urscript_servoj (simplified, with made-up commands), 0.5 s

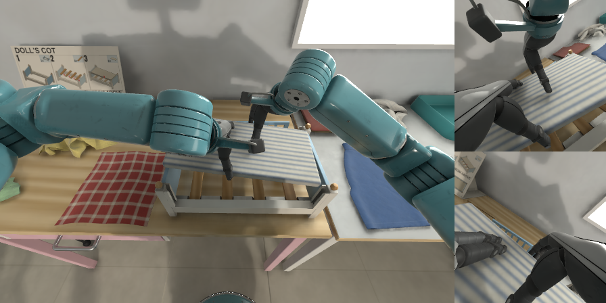R joints 73 26 -54 111 42 -97 68, 542 -72 967, -3 21 -98, 100 -2 -4, 96, tips 24 -31 114, 19 88 125, 2 87 126. L joints 98 23 -85 126 52 -91 104, 440 -4 967, -1 -21 -98, -100 2 1, 96, tips 16 -3 126, 26 -140 101, 4 -153 102. Torso joints 246. Base. Head 0 49. Camera 172 0 1297, 66 0 -75, 0 -100 0
right: servoj([1.2731, 0.4532, -0.9338, 1.9342, 0.7408, -1.6862, 1.1898])
right: rq_move(0)
right: set_thumb([0.024, -0.031, 0.114])
right: set_index([0.019, 0.088, 0.125])
right: set_middle([0.002, 0.087, 0.126])
left: servoj([1.7106, 0.3964, -1.4892, 2.1995, 0.9137, -1.5914, 1.8169])
left: rq_move(0)
left: set_thumb([0.016, -0.003, 0.126])
left: set_index([0.026, -0.140, 0.101])
left: set_middle([0.004, -0.153, 0.102])
set_torso([0.246])
set_base([0.000, 0.000, 0.0000])
set_head([-0.0007, 0.8487])

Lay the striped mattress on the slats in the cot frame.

right: servoj([1.2555, 0.4539, -0.9423, 1.9250, 0.7411, -1.6567, 1.1658])
right: set_thumb([0.023, -0.032, 0.114])
right: set_index([0.023, 0.081, 0.126])
right: set_middle([0.006, 0.084, 0.125])
left: servoj([1.6906, 0.3891, -1.5066, 2.1995, 0.8836, -1.6027, 1.8463])
left: set_thumb([0.024, -0.010, 0.127])
left: set_middle([0.004, -0.154, 0.102])
